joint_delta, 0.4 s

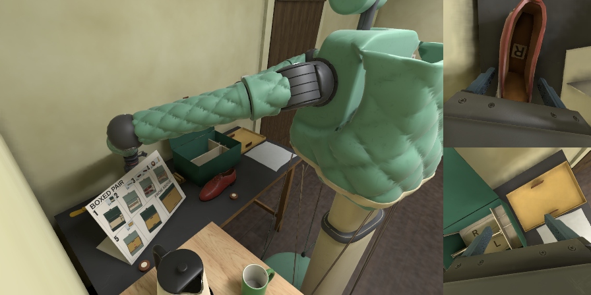R joints 83 25 -104 109 54 -76 93, 730 47 1085, 39 0 -92, 0 -100 0, 110. L joints 61 66 -97 75 86 -54 -66, 702 687 837, 0 0 -100, -98 -22 0, 90. Torso joints 929. Base. Camera -415 814 1707, 72 -44 -53, -51 -86 1

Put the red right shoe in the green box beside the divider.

L513500481500508504499463
